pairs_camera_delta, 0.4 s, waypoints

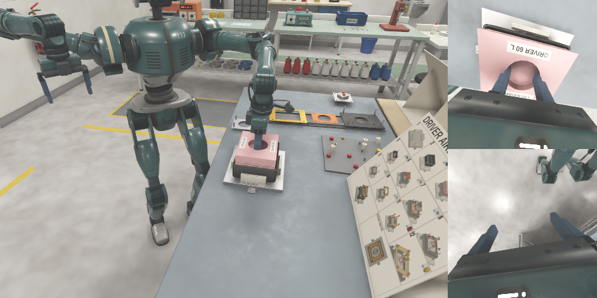R -501 -178 923, -1 83 56, 79 -34 51, 110. L 112 -14 930, -2 84 55, -21 53 -82, 46. Base. Camera 604, 1 -83 -56

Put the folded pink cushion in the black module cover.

R: position x=+0 y=+0 z=+0 | L: position x=-1 y=+30 z=+20 rotation rx=-0.1 ry=+0.0 rz=+0.0 grip=+3
